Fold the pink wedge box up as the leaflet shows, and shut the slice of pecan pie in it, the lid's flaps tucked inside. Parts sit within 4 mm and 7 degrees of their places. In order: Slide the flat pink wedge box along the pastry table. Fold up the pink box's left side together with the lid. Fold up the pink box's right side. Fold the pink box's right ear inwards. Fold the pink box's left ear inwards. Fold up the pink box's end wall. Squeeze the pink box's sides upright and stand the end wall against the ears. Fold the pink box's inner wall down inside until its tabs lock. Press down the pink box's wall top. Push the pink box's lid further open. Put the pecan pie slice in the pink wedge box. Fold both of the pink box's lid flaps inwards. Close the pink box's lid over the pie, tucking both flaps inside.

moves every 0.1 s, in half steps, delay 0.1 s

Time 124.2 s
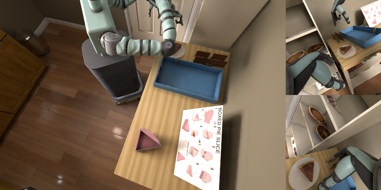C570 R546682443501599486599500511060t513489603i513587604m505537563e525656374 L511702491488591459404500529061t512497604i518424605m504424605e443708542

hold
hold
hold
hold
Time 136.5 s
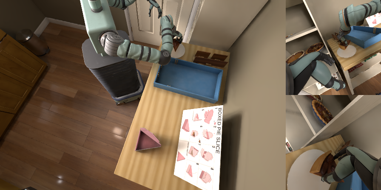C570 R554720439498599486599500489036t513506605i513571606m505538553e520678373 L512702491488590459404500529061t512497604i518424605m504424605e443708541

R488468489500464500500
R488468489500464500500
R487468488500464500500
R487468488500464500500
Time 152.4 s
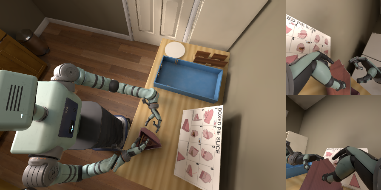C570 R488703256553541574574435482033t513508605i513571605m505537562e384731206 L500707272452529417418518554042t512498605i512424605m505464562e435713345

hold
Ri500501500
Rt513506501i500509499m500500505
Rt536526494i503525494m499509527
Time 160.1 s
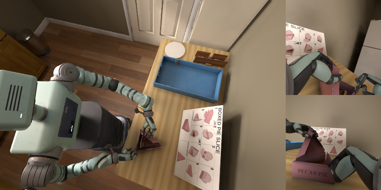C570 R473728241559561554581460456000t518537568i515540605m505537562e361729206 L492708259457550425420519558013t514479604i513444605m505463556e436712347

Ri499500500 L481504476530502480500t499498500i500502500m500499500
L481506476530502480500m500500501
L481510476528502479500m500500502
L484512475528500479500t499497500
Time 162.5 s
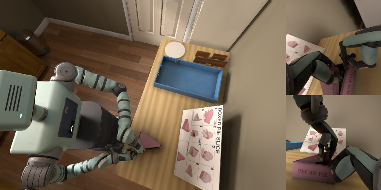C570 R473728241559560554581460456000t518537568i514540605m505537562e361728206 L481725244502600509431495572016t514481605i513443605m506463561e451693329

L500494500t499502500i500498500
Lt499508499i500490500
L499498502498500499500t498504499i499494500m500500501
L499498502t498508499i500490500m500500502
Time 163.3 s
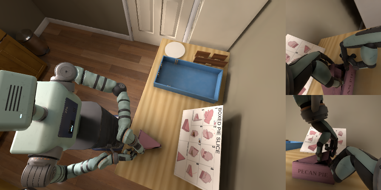C570 R474728241559560554581460456000t518537568i514540605m505537562e361728206 L481725244502600509431495572033t512491604i513428605m505464562e451693329

L499500502500500497500t500503500i500500501
Lt500507500i500497500
L498498499498500499500t500504500i500501500
L498498499t500507500i500495500
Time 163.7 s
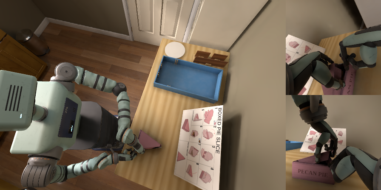C570 R474728241559560554581460456000t518537568i514540605m505537562e361728206 L481725245504600508430497572040t512496604i513423606m505464563e451694330

L497498500498502499500t500503500i500498500
L497498500497502498500t500506500i500494500m501500500
Ri500499499 Lt500503500i500497500m501500499
Lt500506500i500495499
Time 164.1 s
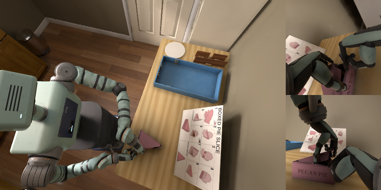C570 R474728241559560554581460456000t518537568i514540604m505537562e361728206 L481725244505600506431499572049t512502604i513419606m505463563e451694331

L499498502498500499500t500503500i500498500
Lt500505499i500495499
L499498502498500499500
hold
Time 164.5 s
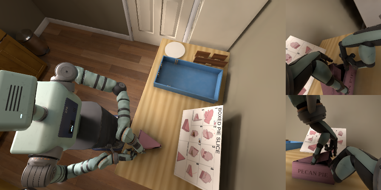C570 R474728241559560554581461456000t518537568i515539604m505537562e361728206 L481725244506600505431500572058t512509604i513413604m506463562e451695331

Ri499500500
hold
Ri499501500 Lm499500500
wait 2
L500498500
Ri499500500
hold
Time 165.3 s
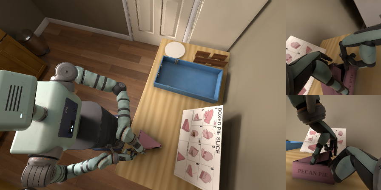C570 R474728241559560554581460456000t518537568i515540604m505537562e361728206 L481725244506600505431501572060t512510603i513411604m505464562e451695331

hold
R496490499499502502500i499501500
R495478494 Lm501500500
R494472475498492496500
R491474456498480493500i500501501
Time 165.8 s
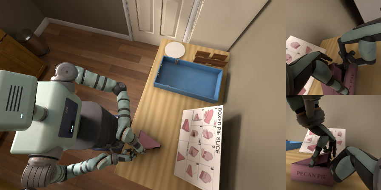C570 R473726240558561554581461457000t518537568i515539604m505537562e360728206 L481725244506600505431501572061t512510603i513411604m505464562e451695331

R495480446497470490500
R501486446497468488500 L497502500501500498500
R509486454494472491500 L497516500504500491500
R515482466492476491500 L497532500509502484500m499500500
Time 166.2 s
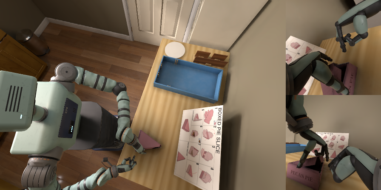C570 R473722227549559564585453478000t518537568i515540604m505537562e366713172 L481727244509599506431502572061t512510603i513411604m506464562e450696331

R516482475490478490500 L499536504510502490500
R516482475490478490500 L500530507508502499500
R518482473490480493500 L499522504m500500501
R515482474492482494500 L499514502
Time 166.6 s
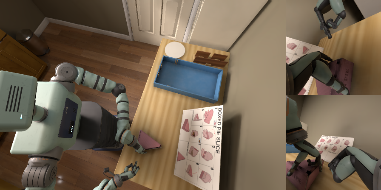C570 R477719221542561568584446496000t518537568i515540604m505537562e377696156 L482734245513598512432500574061t512510603i513411604m505464562e449697330

R506488485494488495500 L499506502
R501494496
Lm500499500
hold
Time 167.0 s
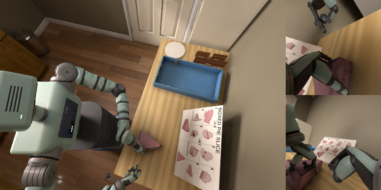C570 R478717219539562568583444502000t518537568i515540604m505537562e380689152 L482735245513598512432500574061t512510603i513411604m505464563e449698330

hold
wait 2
R499498504
hold
R499498504
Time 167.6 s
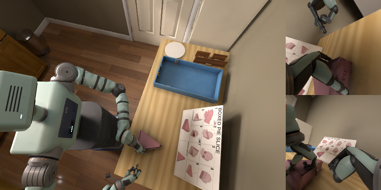C570 R478718219539562568583445502000t518537568i515540604m505537562e380690152 L482735245513598512432500574061t512510603i513411604m505463562e449698330

hold
Lm501500500
L499496502
L499480502500498503500
L497462500
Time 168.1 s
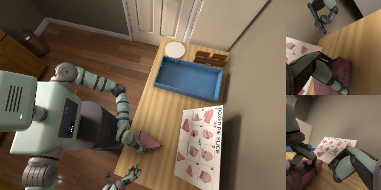C570 R478718219539562568583445502000t518537568i515540604m505537562e380690153 L482735245513598512432500574061t512510603i513411604m506463562e449698330

L496454499500498500500m499500500
R496496502 L496448499
L497436500500498500500
L499422502
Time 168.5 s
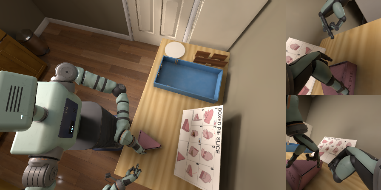C570 R478718219539562568583445502000t518537568i515540604m505537562e380690153 L481726244512599512431499573061t512510603i513411604m505463562e450695329

L499414502
L497416500e526446492
L496446502e520456497
L498480503
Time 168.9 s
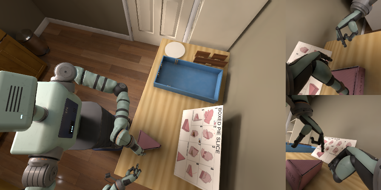C570 R478718219539562568583445502000t518537568i515540604m505537562e380690153 L481707244512599512431499572061t512510603i513411604m505463562e456684327

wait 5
L498496503
hold
hold
L509506504499514502500i500501500
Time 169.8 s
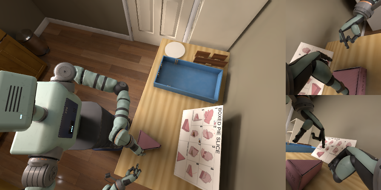C570 R478718219539562568583445502000t518537568i515540604m505537562e380690153 L481706244511599512431499572061t512510603i513411604m505463562e456684327

L521516508499530504500t500499501i500501501
L527520510498534506500
L526518509497536508500t500498501i500501501
L524518508495536506500
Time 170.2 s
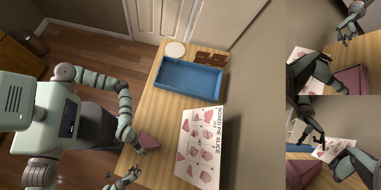C570 R478718219539562568583445502000t518537568i515540604m505537562e380690153 L485709245510599510444498583060t512510603i513412604m505463562e456685331

L524518508496536505500i500502501
L526518509498534506500t500499500
L527518508498534506500t500498500i500501500
L525518506496536505500t500499500
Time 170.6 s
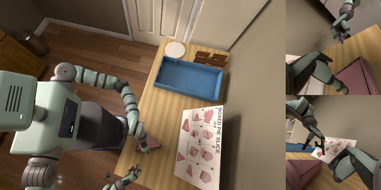C570 R478718219539562568583445502000t518537568i515540604m505537562e380690153 L491714246507600505469497595057t512508604i513414605m505463562e456686333

L525516506496536505500t500499500i500501500
L526518509498536506500
L526520509498534506500t500498501i500502501
L524526508498532503500
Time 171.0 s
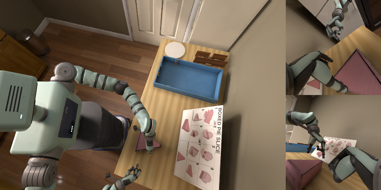C570 R478718219539562568583445502000t518537568i515540604m505537562e380690153 L497719248503600502496498600055t513506604i513415605m505463562e456685329

L521534506498530503500t500496500i500504500
L510542503499518502500t500496501i500504501
L500544503t500500499i500499500
L496528505t500499500i500501500
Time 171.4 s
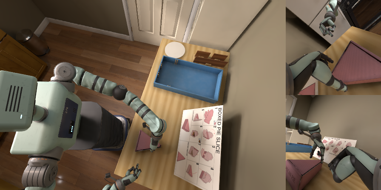C570 R478718219539562568583445502000t518537568i515540604m505537562e380690153 L502728248500600500516500599049t513503605i513419606m505463562e454683319

Lt500494501i500507501m500500499
L499498504t500501500i500500499m501500500
L499498502500502500500t500496500i500501500m500500499
L497496500t500502499i500497499m500500501
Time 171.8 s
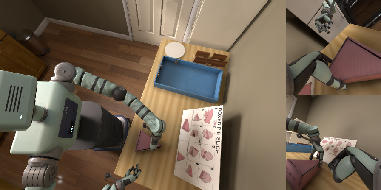C570 R478718220539562568583445502000t518537568i515540604m505537562e380690153 L502731249500600500516500599045t513500605i513423606m505463562e454684319

Li500499500
Lt500497500i500506500m500500499
Lt500500499i500500499m500501500
Lt500495500i500503500m500500499
